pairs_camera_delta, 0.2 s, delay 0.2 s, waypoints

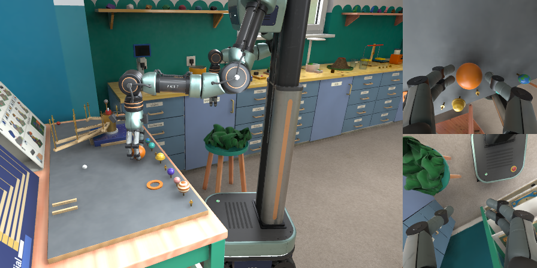R 67 -178 1524, -1 91 42, -10 42 -90, 60, tips 0 -39 146, 12 38 146, -12 38 146. L -216 56 958, -1 92 39, 7 -39 92, 55, tips 0 37 145, 12 -35 146, -12 -36 146. Base. Camera 477, 1 -92 -39

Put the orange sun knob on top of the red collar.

R: position x=+0 y=+0 z=+0 rotation rx=+0.3 ry=+0.0 rz=-0.1 grip=+1 thumb thumb_x=+0 thumb_y=+0 thumb_z=+0 index index_x=+0 index_y=+1 index_z=+0 middle middle_x=+0 middle_y=+1 middle_z=+0 | L: position x=+0 y=+1 z=+0 rotation rx=+0.0 ry=+0.0 rz=+0.1 grip=-10 thumb thumb_x=+0 thumb_y=-5 thumb_z=+0 index index_x=+0 index_y=+5 index_z=+0 middle middle_x=+0 middle_y=+5 middle_z=+0 | base forward=+0 left=+1 turn_left=+0.0
